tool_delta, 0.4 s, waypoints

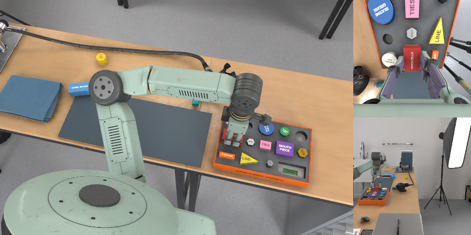R 155 921 422, 0 100 0, -24 0 -97, 37. Camera 1000, -2 89 46, 100 2 0

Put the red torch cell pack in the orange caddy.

R499500518500500500490
